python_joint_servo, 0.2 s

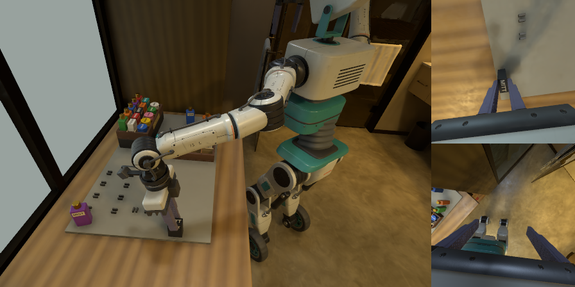R joints 152 20 -113 86 -34 99 -122, 362 -87 442, 0 0 -100, 0 -100 0, 128. L joints 85 130 -104 58 98 -88 -19, -102 737 75, -12 -16 -98, 81 -59 0, 24. Torso joints 355. Base. Camera -470 880 664, 64 -47 -61, -55 -83 6
right.servo_j([2.654, 0.349, -1.977, 1.499, -0.589, 1.723, -2.132])
right.gripper.move(0.128)
left.servo_j([1.481, 2.272, -1.807, 1.016, 1.718, -1.531, -0.339])
left.gripper.move(0.024)
torso.move(0.355)
base.move(0.000, 0.000, 0.000)

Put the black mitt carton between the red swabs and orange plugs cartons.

right.servo_j([2.653, 0.351, -1.977, 1.500, -0.590, 1.723, -2.133])
left.servo_j([1.463, 2.281, -1.787, 1.042, 1.717, -1.538, -0.344])
left.gripper.move(0.022)
